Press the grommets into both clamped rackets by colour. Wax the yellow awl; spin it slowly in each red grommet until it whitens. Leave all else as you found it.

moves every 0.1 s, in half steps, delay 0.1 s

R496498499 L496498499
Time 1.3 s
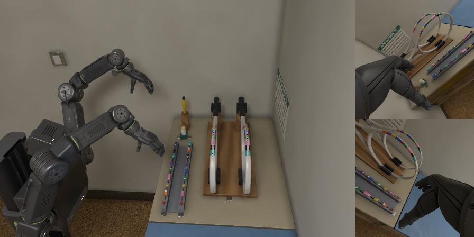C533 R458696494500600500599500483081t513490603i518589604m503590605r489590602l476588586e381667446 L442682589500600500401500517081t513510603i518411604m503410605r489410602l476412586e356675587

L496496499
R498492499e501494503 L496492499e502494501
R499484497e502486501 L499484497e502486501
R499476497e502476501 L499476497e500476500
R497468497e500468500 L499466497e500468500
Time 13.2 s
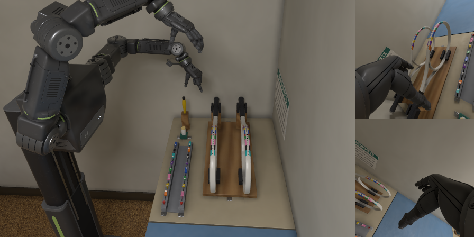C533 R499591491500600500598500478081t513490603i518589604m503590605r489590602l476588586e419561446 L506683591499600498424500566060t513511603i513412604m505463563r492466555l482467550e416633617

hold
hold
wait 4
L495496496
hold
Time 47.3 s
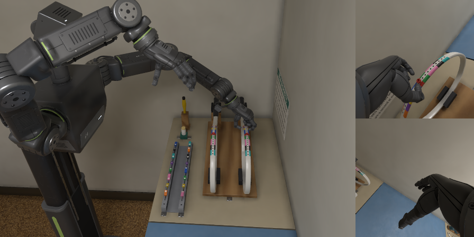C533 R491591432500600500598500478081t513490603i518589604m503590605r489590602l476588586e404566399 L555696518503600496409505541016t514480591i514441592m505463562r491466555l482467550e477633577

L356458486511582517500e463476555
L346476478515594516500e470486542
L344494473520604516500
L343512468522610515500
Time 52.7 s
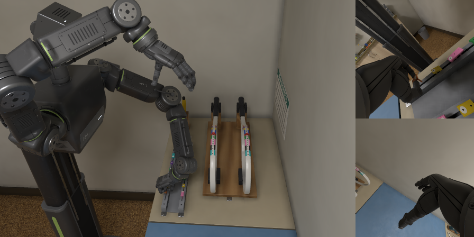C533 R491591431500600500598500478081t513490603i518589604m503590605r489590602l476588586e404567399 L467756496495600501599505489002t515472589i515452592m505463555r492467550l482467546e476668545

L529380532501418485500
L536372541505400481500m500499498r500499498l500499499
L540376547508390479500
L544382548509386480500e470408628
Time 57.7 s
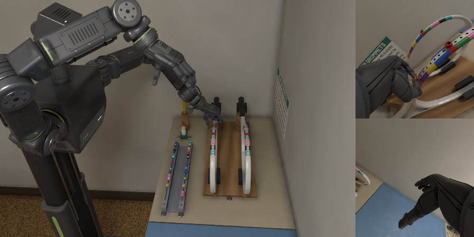C533 R491591432500600500598500478081t513490603i518589604m503590605r489590602l476588586e405567399 L526708546510599497401510511002t514472590i515452591m505462553r491464547l482465543e454636603

L498498499
hold
hold
hold
hold
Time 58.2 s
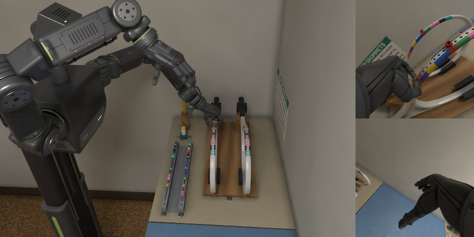C533 R491591432500600500598500478081t513490603i518589604m503590605r489590602l476588586e405567399 L526708546510599497401510511002t514472590i515452591m505462553r491464547l482465543e454636603

hold
Lt501496498i501504498
Lt500499500i500501500
Lt500501500i500499500
Lt500502500i500499500
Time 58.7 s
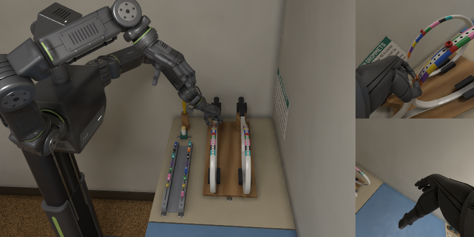C533 R491591432500600500598500478081t513490603i518589604m503590605r489590602l476588586e405567399 L527708546510599497401510510003t514473590i515452592m505462553r491464547l482465543e454636603

Lt500502500i500498499
Lt500503500i500498500
Lt500506500i499492500m500501502r500500501l500500501
Lt500506501i499491500m500501506r500502505l501502502
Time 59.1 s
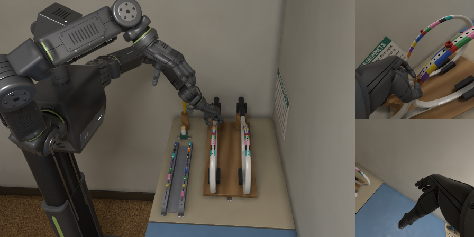C533 R491591432500600500598500478081t513490603i518589604m503590605r489590602l476588586e405567399 L527708546510599497401510510007t514475590i515450592m505462553r491464547l482465543e454636603

Lt500504500m500501507r500501504l500502504
Lt500501500r501502503l500501503
Lm500500504r500500504l500500502
L497494497
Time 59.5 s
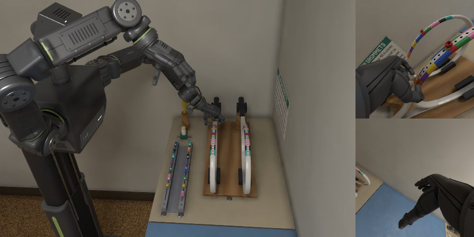C533 R491591432500600500598500478081t513490603i518589604m503590605r489590602l476588586e405567399 L527708546510599497401510510016t514481590i514441592m505464560r492466551l481467546e454636603

L497490497l501500501
L498480499r500500502l501500501
L494468498l500500501
L482448496501500503500l500500501
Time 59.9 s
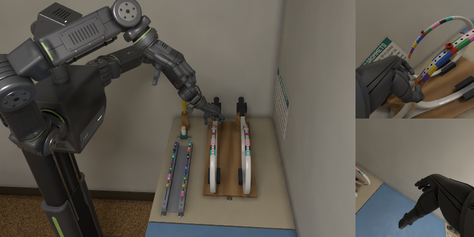C533 R491591432500600500598500478081t513490603i518589604m503590605r489590602l476588586e405567399 L527707546510599497401511510016t514480590i514441592m505464562r491466554l482467548e454635603

L462434488501500504500l500500501
L431430473500500511500l500500501
L404442454499502519500l500500501
L387470437497502526500
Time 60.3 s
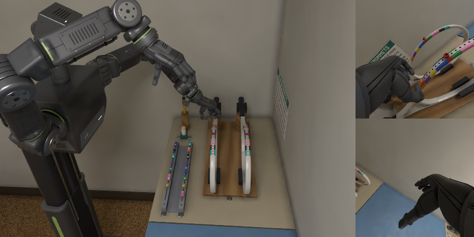C533 R491591432500600500598500478081t513490603i518589604m503590605r489590602l476588586e405567399 L520697544507600497401508510016t514480590i514441592m505464562r492466555l482467549e451633605

L380502426495504532500l501500501
L383534423492504533500
L390560423488504532500e533508480
L395580425486504527500
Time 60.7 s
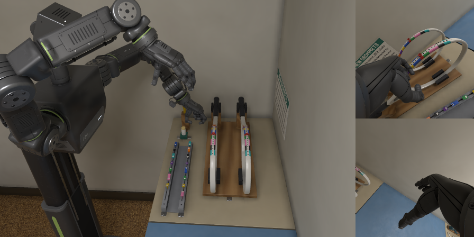C533 R490591432500600500598500478081t513490603i518589604m503590605r489590602l476588586e405567399 L502697533492600494401493512016t514480590i514441592m505464562r492466555l482467550e451633606

L402594430482504519500
L406606436479502510500
L413612440477500500500
L418620444476498491500
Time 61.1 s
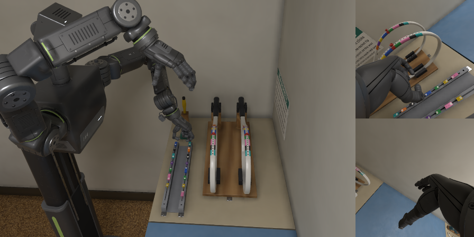C533 R491591432500600500598500478081t513490603i518589604m503590605r489590602l476588586e405567399 L487712522482597486402484515016t514480590i514441592m505464562r492466556l482467550e456637602

L423624448476498485500
L426630452478496479500e504610459
L431632456479496477500e498614454
L440634461480494478500e491616448
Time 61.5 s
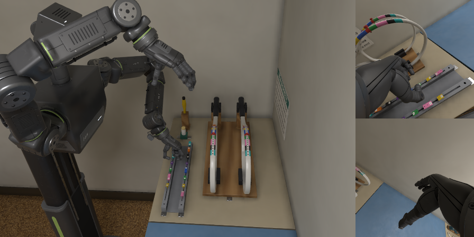C533 R491591432500600500598500478081t513490603i518589604m503590605r489590602l476588586e405567399 L476732514490596474401494514016t514480590i514441592m505464562r492466556l482467550e458651597

L450630469483494481500e485608448
L465614479
L477592487495498492500
L489570494
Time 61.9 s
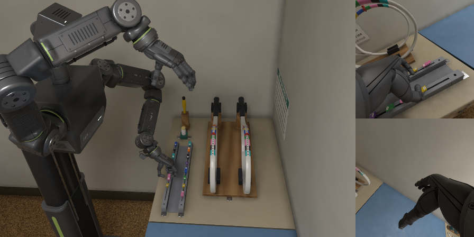C533 R491591432500600500598500478081t513490603i518589604m503590605r489590602l476588586e405567399 L470750509499594466401503512016t514480590i514441592m505464562r492466556l482467550e457668589

L494552498t500497500i500504500
L497538501t500497499i500503499
L497526501t499500500i500501500
L497518501t500501500i500501500
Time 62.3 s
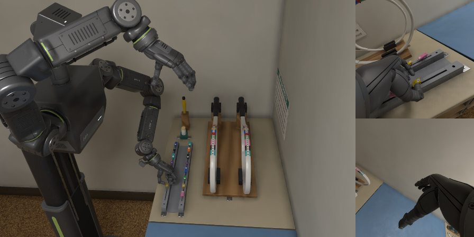C533 R491591432500600500598500478081t513490603i518589604m503590605r489590602l476588586e405567399 L469760508501594466401505511012t514478590i514443591m505464562r492466556l482467550e455674585

L498510499t500498499i500503499m500500499r500500499l500500499
Lt501498500i500501500m500500501r501500500l500501500
Li500502500m500500501r500500499l500501500
Lt500500501i500499501r500500501l500500501
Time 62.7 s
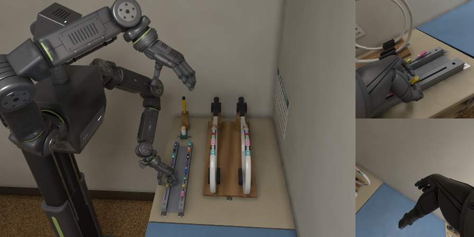C533 R491591432500600500598500478081t513490603i518589604m503590605r489590602l476588586e405567399 L469762508501594466401505512010t514477590i515445591m505464562r492466555l482468550e454676584

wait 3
Lt500499500i500501500
Lt500495500i500505500
hold
Li500505500
Lt500498500i500505500
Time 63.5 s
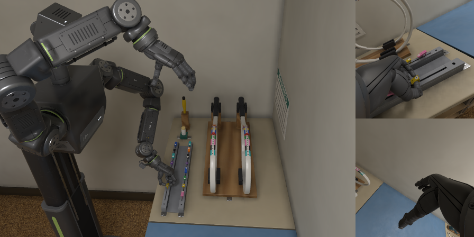C533 R491591432500600500598500478081t513490603i518589604m503590605r489590602l476588586e405567399 L469762508501594466401505512005t514473591i515448592m505464563r492466556l482467551e454676584

Li501505500
Lt500502499i500501499r500500499
Lt501499498i501503498m500500498r500500498l500500498
Lt501496497i501504497m500500497r500500497l501500498
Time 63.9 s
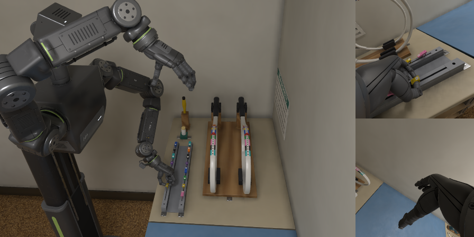C533 R491591432500600500598500478081t513490603i518589604m503590605r489590602l476588586e405567399 L469762508501594466401505511003t514473591i515451592m505464563r492466556l482467551e454676584

L498496499l501500498
L498492499t500494498i500505498m500500497r500500498l501500498
L498484499t500495499r500500498
L497478501m500500497r500500498l500500498
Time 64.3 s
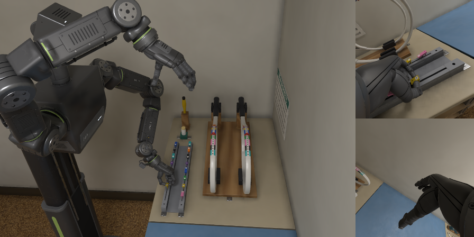C533 R491591432500600500598500478081t513490603i518589604m503590605r489590602l476588586e405567399 L469762508501594466401505511002t515473589i515452591m505464559r492466553l483467548e454676584

L501462504i501505498r500500498l500500498e508478514
L502446507t501495498m500500497r500500498e510466521
L511422517r500500498l500500498e508448537
L521398529e500428553
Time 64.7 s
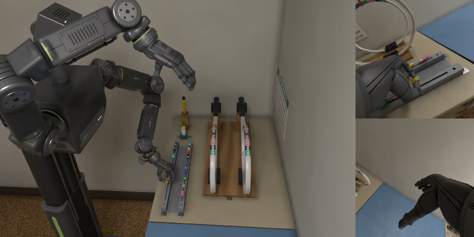C533 R491591432500600500598500478081t513490603i518589604m503590605r489590602l476588586e405567399 L469756509501594466401505511002t514472590i515452592m506464555r492466550l482467545e455673586

L532382541m500499498r500499498l500499498e490412567
L541372551e479398573
L547370558e466394575
L553372560e454396573
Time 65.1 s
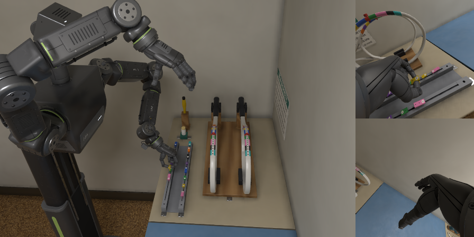C533 R491591432500600500598500478081t513490603i518589604m503590605r489590602l476588586e405567399 L474738515501594466401505511002t515473590i516452592m506463553r492466548l482466543e454660596

L558374562r499499499l500499500e442404566
L565376562e435408561
L570378560
L575382557
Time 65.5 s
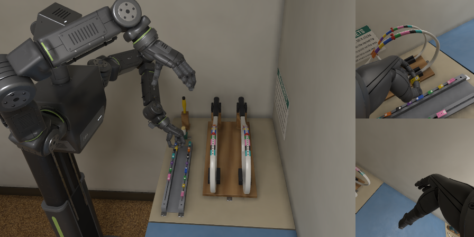C533 R491591432500600500598500478081t513490603i518589604m503590605r489590602l476588586e405567399 L483721524501594466401505512002t515473590i516452592m506463553r491465547l482465543e446644607

L583386554
L590392552
L602402546
L614412538
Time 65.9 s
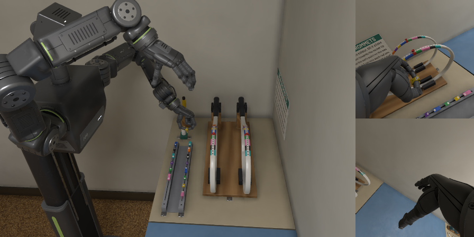C533 R490591432500600500598500478081t513490603i518589604m503590605r489590602l476588586e405567399 L497701534501594466401505512002t515473590i516452592m506463553r491465547l482465543e437636612

L623440519
L627470497
L608504484
L580530478
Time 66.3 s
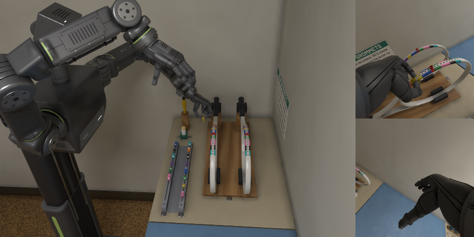C533 R491591432500600500598500478081t513490603i518589604m503590605r489590602l476588586e405567399 L517692537500594466401505512002t515472590i516452592m506463553r491465547l482465543e442634610

L545536482
L519528490
L504516495
hold
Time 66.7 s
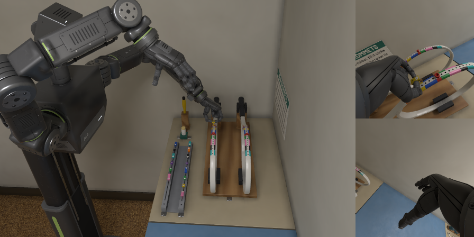C533 R491591432500600500598500478081t513490603i518589604m503590605r489590602l476588586e404567399 L525697535500594466401505512002t515472590i516452592m506463553r491465547l482465543e451635605

hold
hold
hold
hold
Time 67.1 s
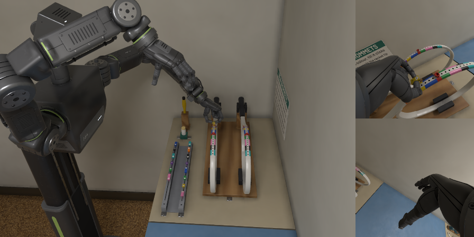C533 R491591432500600500598500478081t513490603i518589604m503590605r489590602l476588586e405567399 L525698535501594466401505512002t515472590i516452592m506463553r491465547l482465543e451636605

Lt501495498r500499499
L494502498499498496500t501494498i501506497
L494506498496494492500t501493498
L492510497495492490500
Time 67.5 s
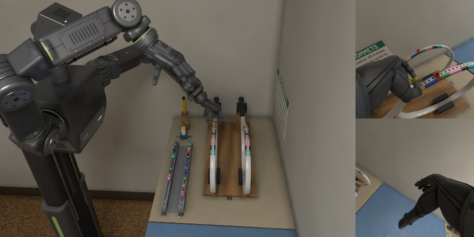C533 R491591432500600500598500478081t513490603i518589604m503590605r489590602l476588586e405567399 L525698535502594466401506511002t515472590i515453592m506463553r491464547l482465543e451636605

L494512498
L496512499
L499512497e508500495
L499512497500500500500
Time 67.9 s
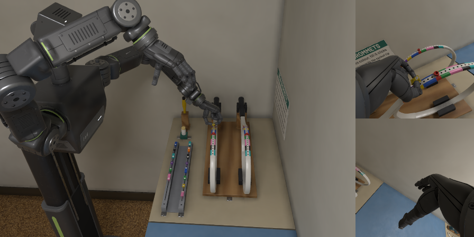C533 R491591432500600500598500478081t513490603i518589604m503590605r489590602l476588586e405567399 L525700534506593464401510508002t515472591i515452592m506463553r491464547l482465543e451637605

L496512499
L496512499
L496512499
L498512499
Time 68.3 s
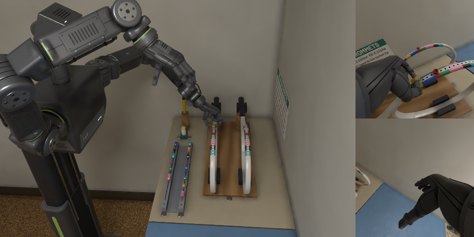C533 R491591432500600500598500478081t513490603i518589604m503590605r489590602l476588586e405567399 L525702534506593464401510508002t515472591i515452592m506463553r491464547l482465543e451637605

L498512499
hold
hold
L496502499
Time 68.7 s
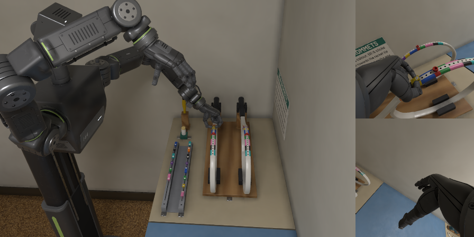C533 R491591432500600500598500478081t513490603i518589604m503590605r489590602l476588586e405567399 L525704534506593464401510508002t515472591i515452592m506463553r491464547l482465543e452638604

hold
hold
hold
L499500497t501496498i501504498
Lt500499500i500501500
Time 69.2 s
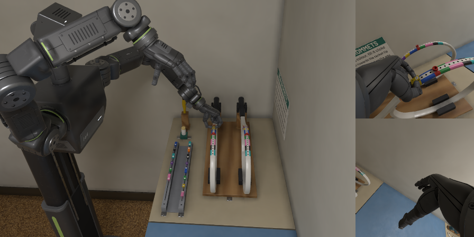C533 R491591432500600500598500478081t513490603i518589604m503590605r489590602l476588586e405567399 L525704534506593464401510508002t515472590i515452592m506463553r491464547l482465543e452638604

L499496497t500501500i500499500
L498492499t500502500
L498484499t500502500i500499499
L494472498t500503500i500498499
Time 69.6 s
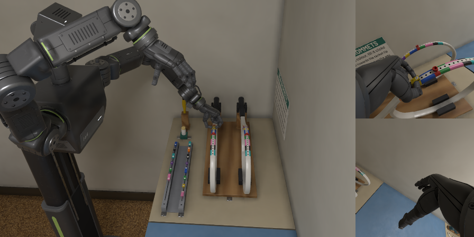C533 R491591432500600500598500478081t513490603i518589604m503590605r489590602l476588586e405567399 L525704534506593464401510508004t515473590i515451592m506463553r491464547l482465543e452638604

L482452498t500507501i499492500m500501502r500500501l500500501
L461438496501502504500t500507500i499491500m500500505r500503503l500501503
L427442490502506511500t499504500m500501506r500502505
L394458482504508518500m500500505r500501503l501502503
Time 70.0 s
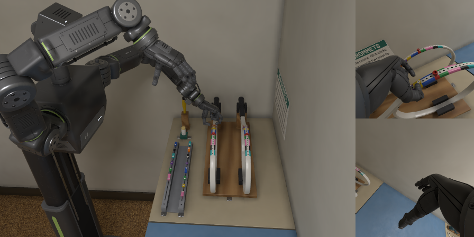C533 R491591432500600500598500478081t513490603i518589604m503590605r489590602l476588586e405567399 L523698534506593464401509508014t515480591i515444592m506463555r491465548l482466544e450636606

L374496473507512526500m500500504r500500502l501501503
L367532468510512531500r500500502l501501502
L375568465512512532500m500500502
L385592466513512528500r500500502l500500502
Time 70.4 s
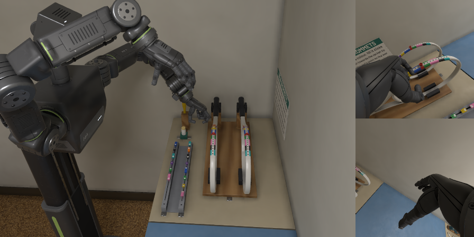C533 R490590432500600500598500478081t513490603i518589604m503590605r489590602l476588586e405567399 L508695532496594466401500512016t514481590i514441592m506463561r492466552l482467548e444635609

L395610468515508518500e533526480
L402620471516506510500r500500502
L410626473514502497500
L418632474512498485500
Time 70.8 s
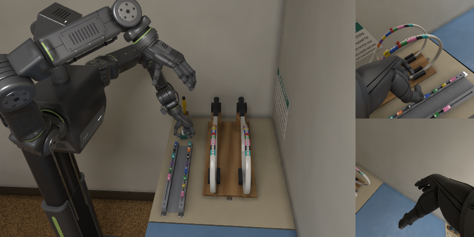C533 R491591432500600500598500478081t513490603i518589604m503590605r489590602l476588586e405567399 L489711527481595475403485516016t514481590i514441592m506463562r492466554l482467550e447638607

L424636476509496476500
L431638479507496470500e525604449
L439640480505496470500e518610445
L449636483503496474500e511608442
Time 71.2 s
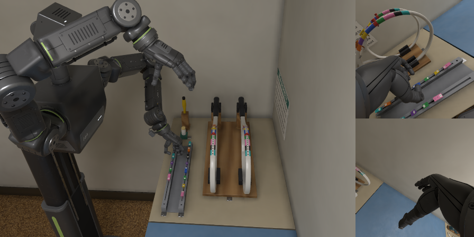C533 R491591432500600500598500478081t513490603i518589604m503590605r489590602l476588586e405567399 L478730524488597480401491515016t514481590i514441592m506463562r492466555l482467550e452651601

L462620486501498481500e502592448
L476598491500498487500e499570457
L485572494
L492554499t500497500i500503500
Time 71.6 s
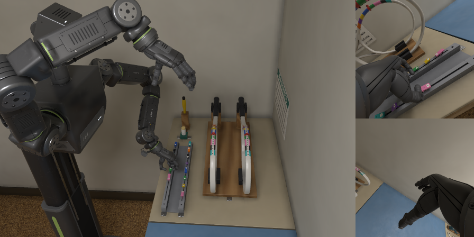C533 R491591432500600500598500478081t513490603i518589604m503590605r489590602l476588586e405567399 L471753521502598482401504513016t514481590i514441592m506463562r492466555l482467550e454666593

L496540501t500498500i500502500
L498530499t501496499i501504499m500500498r500500499l500500499
L498520499t500499500i500501500m499500500r500500501l501500500
L498512499t500499499i500502499r500499500
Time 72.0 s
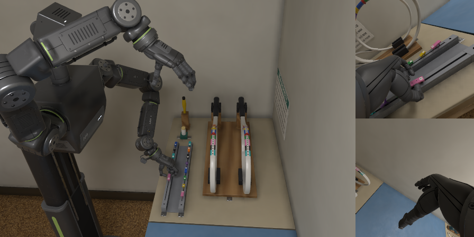C533 R491591432500600500598500478081t513490603i518589604m503590605r489590602l476588586e405567399 L470761521504598482401506512012t514478590i514443591m506463562r492466555l482467550e453671590

Lt500500501i500500501m500500501r500500501l500500501
Lt500499500i500502500
Lt501497499i501504499m500500498r500500498l500500498
Lt501500500i500499500m500500501r500500499l501500500
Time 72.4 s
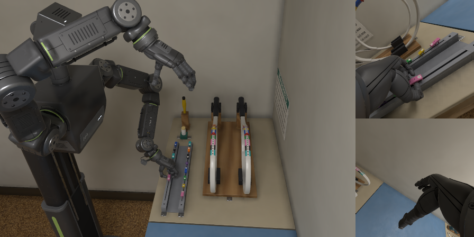C533 R491591432500600500598500478081t513490603i518589604m503590605r489590602l476588586e405567399 L470762521503598482401506512010t514477590i515445592m505464562r492466556l482467550e453672589

Lt500501500m500500501r500500501
Li499498501r500500501l500500501
Lt500498500i500503500
Lt500496500i500505500
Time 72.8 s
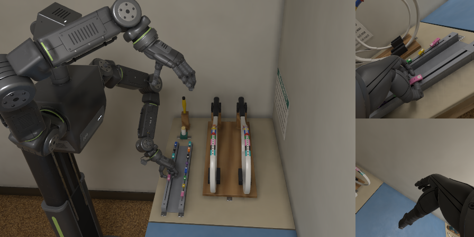C533 R491591432500600500598500478081t513490603i518589604m503590605r489590602l476588586e405567399 L470762521503598482401506512010t514477590i515444592m505464562r492466555l482467550e453672589

Li501505500
Lt500497500i501505500
Li501505500
Lt500498500i500505500
